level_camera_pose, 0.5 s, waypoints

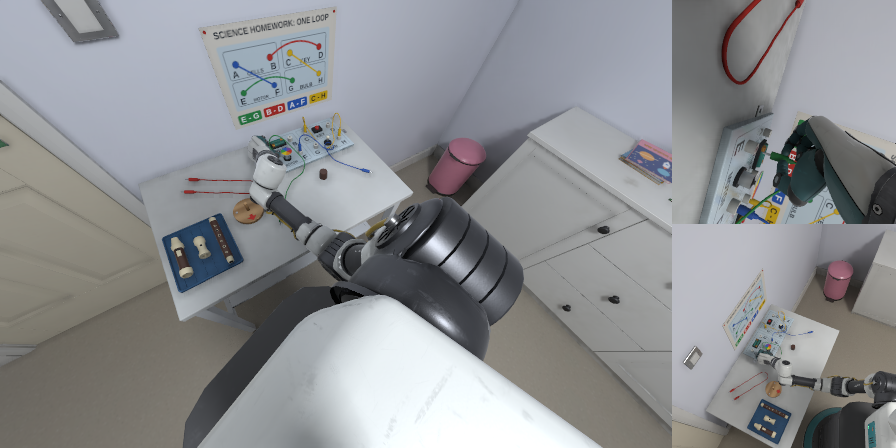R -187 569 620, 30 44 84, -94 1 34, 1, tips 18 34 107, 19 55 108, 6 45 62, -10 43 56, -22 42 51. Base. Head -52 57. Camera 639, 6 87 50, 100 -7 0
R453642405530544584406501534001t500500500i500500500m500500500r500500500l500500500 B500500500 E500500

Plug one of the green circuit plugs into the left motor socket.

R454642405530544584406501534000t501508496i502492495l501499500 E501500
